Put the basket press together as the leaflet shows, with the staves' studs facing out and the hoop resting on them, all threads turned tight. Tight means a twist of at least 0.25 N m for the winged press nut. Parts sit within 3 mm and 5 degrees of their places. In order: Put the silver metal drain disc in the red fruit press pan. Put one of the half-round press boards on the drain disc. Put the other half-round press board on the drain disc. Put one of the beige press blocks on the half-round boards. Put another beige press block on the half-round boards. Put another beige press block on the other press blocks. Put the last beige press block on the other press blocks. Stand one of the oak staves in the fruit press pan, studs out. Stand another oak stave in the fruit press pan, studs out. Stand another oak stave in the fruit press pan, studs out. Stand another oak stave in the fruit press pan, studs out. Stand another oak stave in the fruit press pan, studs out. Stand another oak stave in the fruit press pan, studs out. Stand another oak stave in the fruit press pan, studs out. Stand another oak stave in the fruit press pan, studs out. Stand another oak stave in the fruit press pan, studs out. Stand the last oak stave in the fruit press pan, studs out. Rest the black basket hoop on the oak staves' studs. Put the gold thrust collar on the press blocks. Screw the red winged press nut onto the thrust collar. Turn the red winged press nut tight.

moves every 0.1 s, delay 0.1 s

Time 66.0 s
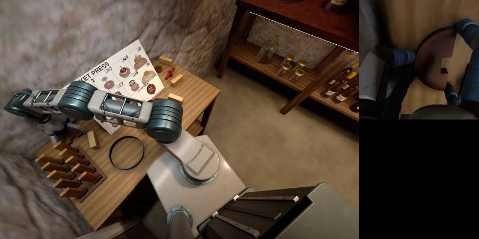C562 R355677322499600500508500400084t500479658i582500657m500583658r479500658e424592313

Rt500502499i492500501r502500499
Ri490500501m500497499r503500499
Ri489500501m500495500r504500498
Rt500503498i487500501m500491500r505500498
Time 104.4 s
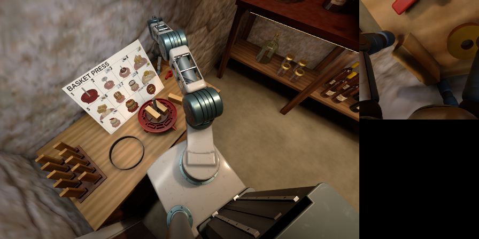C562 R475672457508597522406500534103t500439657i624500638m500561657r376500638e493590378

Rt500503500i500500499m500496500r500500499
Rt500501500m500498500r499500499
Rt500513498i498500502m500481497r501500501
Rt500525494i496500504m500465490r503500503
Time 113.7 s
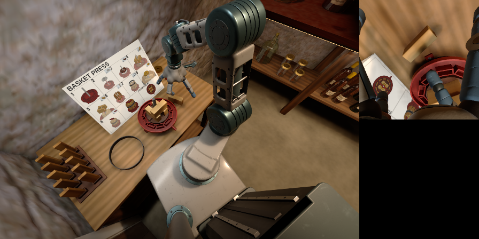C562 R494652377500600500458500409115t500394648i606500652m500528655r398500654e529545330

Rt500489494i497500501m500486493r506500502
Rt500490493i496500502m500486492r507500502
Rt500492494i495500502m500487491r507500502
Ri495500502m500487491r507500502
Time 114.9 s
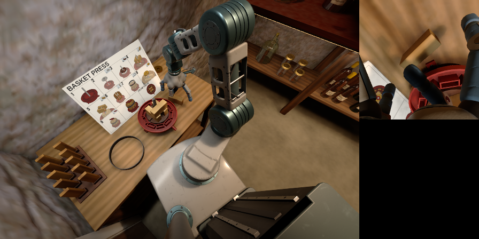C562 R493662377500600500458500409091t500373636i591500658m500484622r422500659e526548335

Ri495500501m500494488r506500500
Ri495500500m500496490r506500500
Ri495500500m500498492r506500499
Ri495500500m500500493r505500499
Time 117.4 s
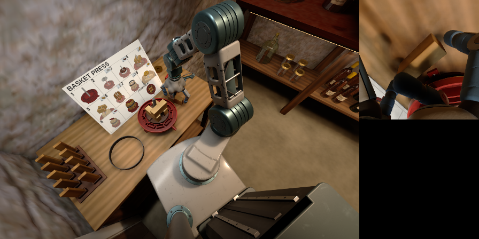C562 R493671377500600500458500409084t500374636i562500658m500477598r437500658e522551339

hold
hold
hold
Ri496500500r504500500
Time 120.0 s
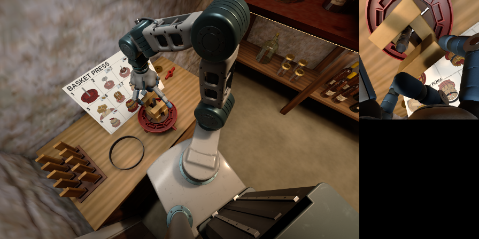C562 R463639355500600500420499560084t500374636i553500658m500477598r450500657e521543324

R503502495
hold
hold
hold
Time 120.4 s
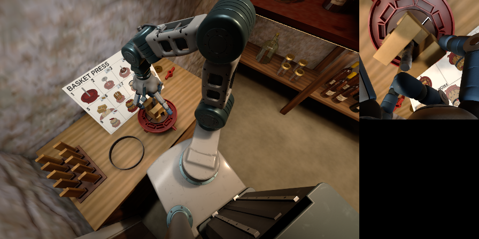C562 R465641351500600501424499565084t500374636i553500658m500477598r450500657e523542322

R500504501499501498500
R500508502
R499509501500501498500
R500506500
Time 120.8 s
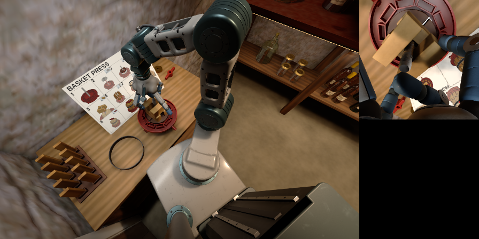C562 R465642351501600500424501565084t500374636i553500658m500477598r450500657e521542323

hold
R500501500
hold
hold
Ri513500500r487500500
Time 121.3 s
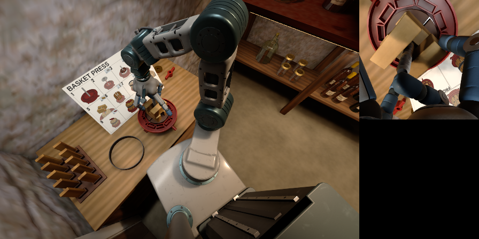C562 R465644351502600500424502566084t500374636i553500658m500477598r450500657e520543324

Ri512500501r484500500
Ri517500499r483500500
Ri517500498r483500499
Ri517500498r483500498
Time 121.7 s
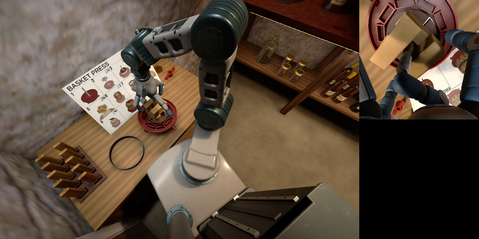C562 R465644351502600500424502566084t500374636i567500658m500477598r435500658e520543324

Ri517500497r483500497
Ri516500496r483500496
Ri516500495r484500495
Ri515500494r484500495
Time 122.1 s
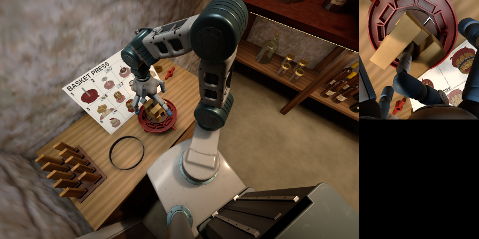C562 R465644351502600500424502566084t500374636i587500654m500477598r414500654e520543324

Ri512500496r488500496
Ri509500497r491500497
Ri507500498r492500497
Ri506500498r493500498
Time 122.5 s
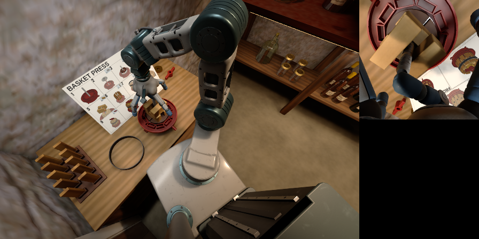C562 R465644351502600500424502566084t500374636i602500649m500477598r399500649e520543324

R500495500i506500498r494500498
R499486500i506500498r495500498
R494481498500498500500i506500497r494500498
R487484494499496499500i506500497r495500498
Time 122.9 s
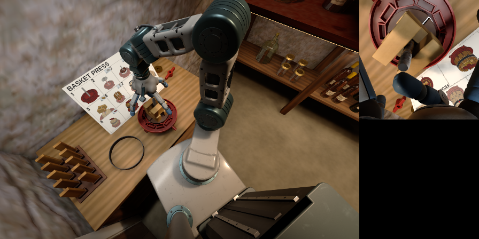C562 R465640351502600500424502565084t500374636i609500647m500477598r393500647e521542323

R480489491498495499500i506500497r495500498
R475494489498494499500r494500497
R479497491498495499500i505500497r494500497
Ri505500497r494500496
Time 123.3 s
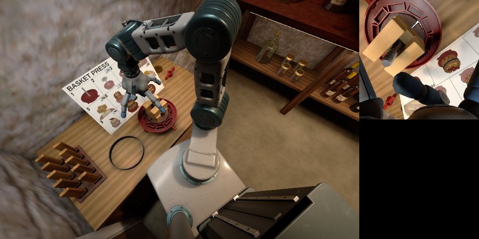C562 R456636347504600498419504559084t500374636i615500644m500477598r385500644e517543323

R498500499i505500497r494500496
R501500500i504500497r494500496
Ri504500497r495500496
Rt500503503i504500497m500501509
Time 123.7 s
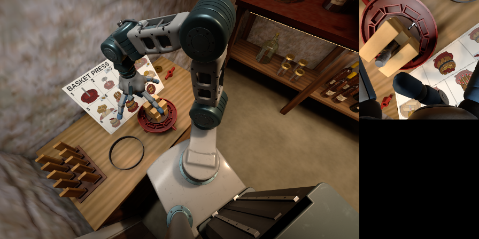C562 R455636347504600497419505558084t500374636i621500640m500477598r378500639e514543324

Rt500517513m500505513
Rt500526519m500505513
Rt500521514m500506513
Rt500529513m500507512
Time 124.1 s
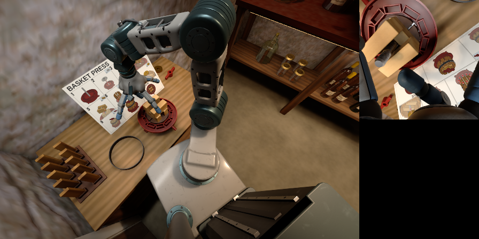C562 R455636347504600497419505558068t500394651i624500637m500481611r377500638e514543324

Rt500530511m500508512
Rt500530508m500508512
Rt500531504m500509511
Rt500531501m500510511
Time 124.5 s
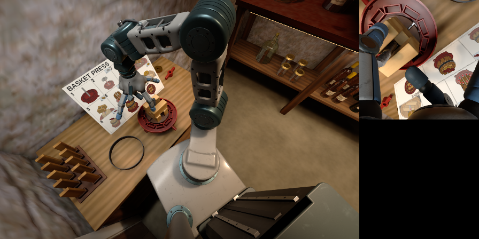C562 R455636347504600497419505558041t500429664i624500637m500489625r377500638e514543324

Rt500531498m500511510
Rt500530495m500510510
Rt500525493m500508508
Rm500505506
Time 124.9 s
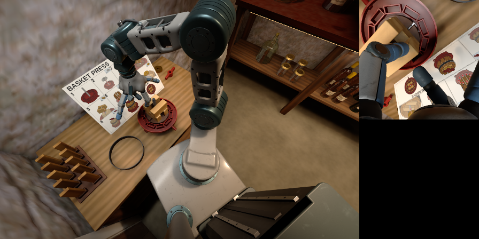C562 R455636347504600497419505558013t500469662i624500637m500501638r377500638e514543324

Rm500504505
R492499496499499499500m500504505
R478497488499498499500m500504505
R460496480498498499500m500504505
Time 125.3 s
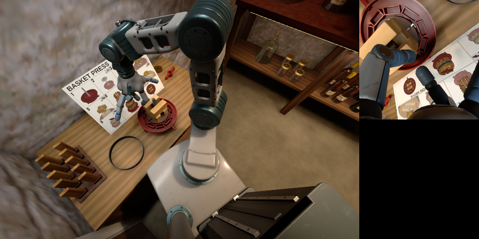C562 R453636345505600496418506558008t500480657i624500637m500507644r377500638e513543324

R448498473497497499500m500504504
R442500469497497498500m500504504
R440501468497497498500m500504504
R439501467m500503504
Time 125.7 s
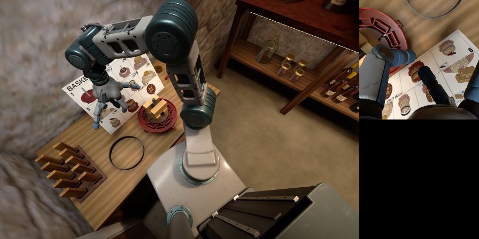C562 R431635334507599493416510554012t500480657i624500637m500511649r377500638e496545325

R440502467498500500500m500503504e446516495
R441504466498502502500m500504504e450517493
R443506466499504505500m500504504e457515490
R443507465500506507500m500505504
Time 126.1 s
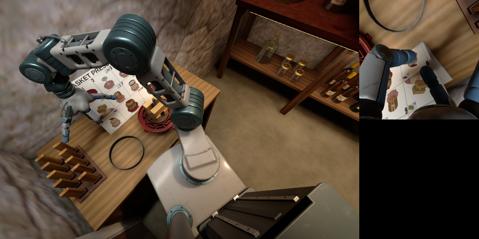C562 R406636319507599491417511555017t500480657i624500637m500516654r377500638e473551323

R443507464502506507500
R443507465504506506500
R445505466505505503500
R453506471506504501500
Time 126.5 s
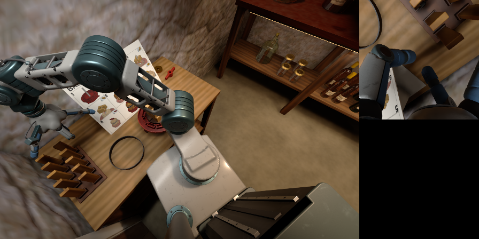C562 R382639305499600494421503562020t500480657i624500637m500519657r377500638e455558314

R465509479505502500500
R479508488503501500500
R492504497
hold
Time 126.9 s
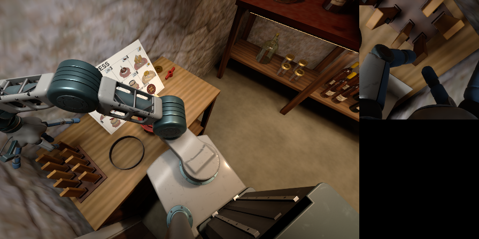C562 R370642297501600499423501564021t500480657i624500637m500520657r377500638e441565305

hold
hold
hold
hold
R500511500501498500500
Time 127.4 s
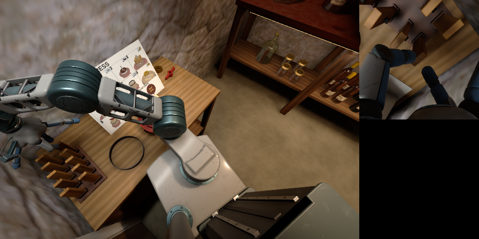C562 R370642297500600499423500564021t500480657i624500637m500520657r377500638e441565304

R500522500501497500500
R500518500
R501506501500499500500
hold
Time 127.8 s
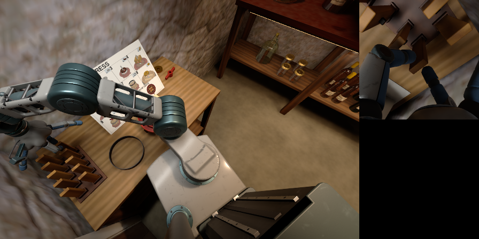C562 R370648297500600500422500562021t500480657i624500637m500520657r377500638e440567304

R500500500
hold
Rt500505500i500500501m500495500r499500500
R500499500
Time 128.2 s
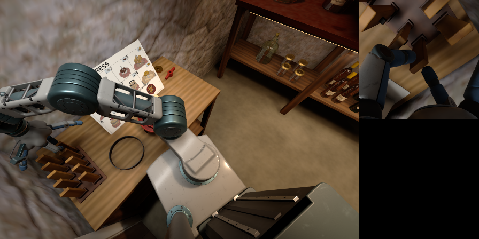C562 R370649297500600500421500562020t500480657i624500637m500519657r377500638e440567304

Rt500505500m500495500
Rt500505500m500495500
Rt500507497i499500501m500490495r502500502
Rt500515491i496500504m500476485r504500504
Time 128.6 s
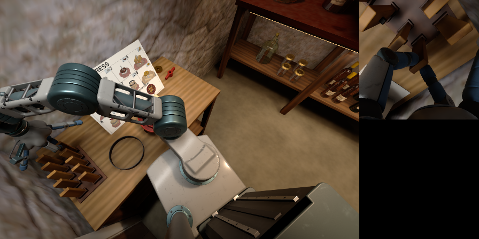C562 R370648297500600500421500562009t500486658i624500638m500514658r376500638e440567304

Rt500521486i493500506m500468476r507500506
Rt500518488i493500506m500472480r507500506
R500499500t500518489i493500505m500471480r507500505
R500498500t500520488i493500505m500469478r507500505
